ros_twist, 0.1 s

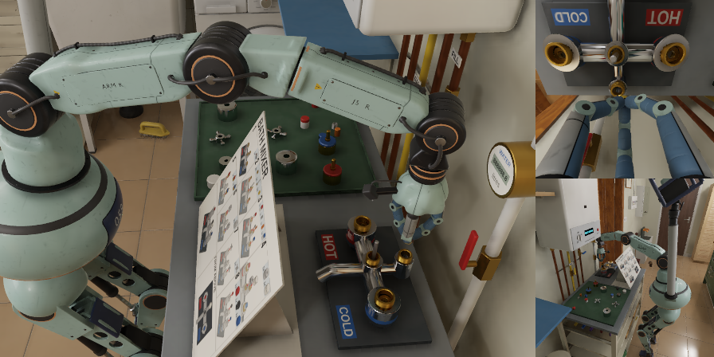R 648 -193 129, 0 1 -100, 48 88 1, 2, tips 0 -9 145, 8 4 145, -8 5 145. Base. Camera 349 -807 827, 4 75 -66, 100 -6 0

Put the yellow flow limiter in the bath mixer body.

twist: {linear: {x: -0.006, y: -0.023, z: 0.018}, angular: {x: 0.00, y: 0.00, z: 0.00}}
gripper: {position: 0.000}
thumb: {thumb_x: 0.000, thumb_y: 0.000, thumb_z: 0.000}
index: {index_x: 0.000, index_y: 0.000, index_z: 0.000}
middle: {middle_x: 0.000, middle_y: 0.000, middle_z: 0.000}
cmd_vel: {linear: {x: 0.000, y: 0.000}, angular: {z: 0.00}}
